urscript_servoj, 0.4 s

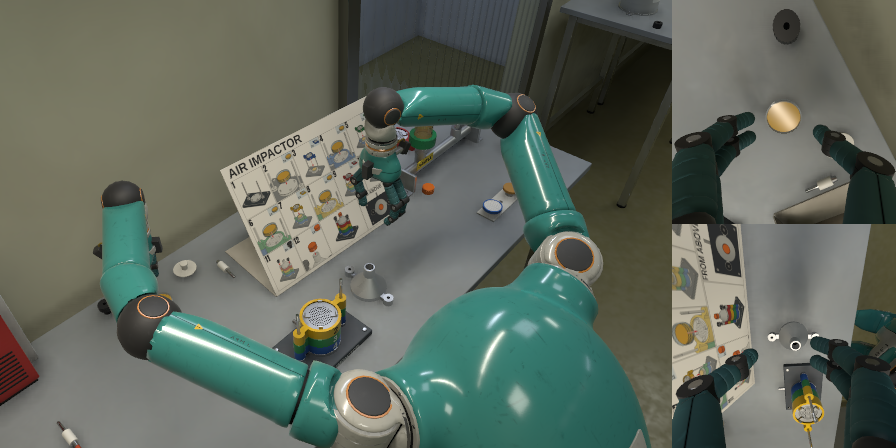R joints 133 61 -68 105 -64 103 68, 438 -100 192, 0 0 -100, -98 -17 0, 57, tips 0 -38 145, 12 37 147, -12 37 147. L joints 123 66 -91 60 -74 89 -10, 643 331 63, 0 0 -100, 87 -50 0, 64, tips 0 41 145, 12 -40 147, -12 -39 147. Torso joints 367. Base. Camera -206 503 957, 58 -45 -68, -61 -79 0
servoj([2.3213, 1.0688, -1.1802, 1.8333, -1.1175, 1.8040, 1.1929]) # right
rq_move(139) # right
set_thumb([0.000, -0.038, 0.145]) # right
set_index([0.012, 0.037, 0.147]) # right
set_middle([-0.012, 0.037, 0.147]) # right
servoj([2.1450, 1.1486, -1.5925, 1.0553, -1.2880, 1.5573, -0.1662]) # left
rq_move(126) # left
set_thumb([0.000, 0.041, 0.145]) # left
set_index([0.012, -0.040, 0.147]) # left
set_middle([-0.012, -0.039, 0.147]) # left
set_torso([0.367])
set_base([0.000, 0.000, 0.0000])

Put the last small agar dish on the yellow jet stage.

rq_move(138) # right
set_thumb([0.000, -0.037, 0.145]) # right
servoj([2.1355, 1.1476, -1.5931, 1.0642, -1.2911, 1.5439, -0.1579]) # left
rq_move(127) # left
set_thumb([0.000, 0.040, 0.145]) # left
